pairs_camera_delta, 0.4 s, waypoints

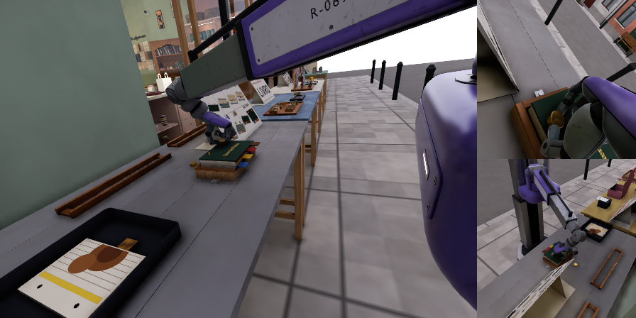R -56 -52 774, 10 91 40, 98 -16 12, 4, tips 18 30 104, 18 64 105, 7 33 70, -8 29 64, -17 31 57. Base. Camera 1107, -12 -91 -39

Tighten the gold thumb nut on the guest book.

position x=+0 y=+0 z=+0 rotation rx=+1.1 ry=+14.6 rz=+5.2 grip=-4 thumb thumb_x=+1 thumb_y=+9 thumb_z=-5 index index_x=+2 index_y=-11 index_z=-5 middle middle_x=+0 middle_y=+0 middle_z=+0 ring ring_x=+0 ring_y=+0 ring_z=-1 little little_x=+0 little_y=+0 little_z=+1 | base forward=+0 left=+0 turn_left=+0.0
